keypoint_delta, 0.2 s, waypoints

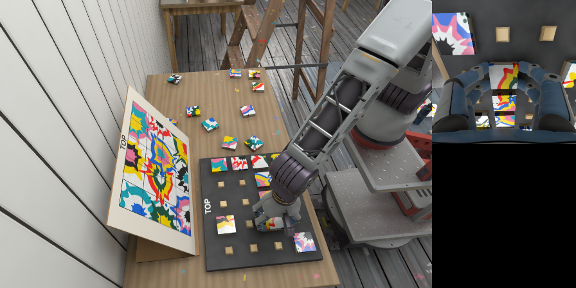R 157 714 293, 0 100 -1, -100 0 -9, 45, tips 18 -31 146, 18 30 146, -18 30 146, -18 -31 146. Camera 746, -1 78 63, 100 1 0

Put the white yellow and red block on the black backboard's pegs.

R500501500504500501495500499t500499500i500501500m500501500r500499500
